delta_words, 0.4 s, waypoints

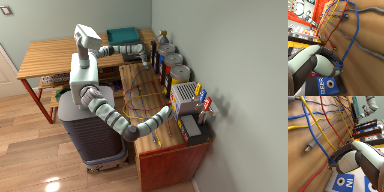R 158 1062 806, 33 94 9, -27 0 96, 11, tips 13 27 105, 20 51 106, 6 50 105. L 25 1057 1370, 34 94 6, -18 0 98, 10, tips 12 -29 105, 20 -52 105, 5 -51 105. Base. Camera 1114, -1 72 69, 100 1 0

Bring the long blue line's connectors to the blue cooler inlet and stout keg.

R right 7 up 1 tipaway 0 close 11t503517494i498490496m499491496 L right 7 away 2 close 10t502475489i498513495m499513494 B500500500
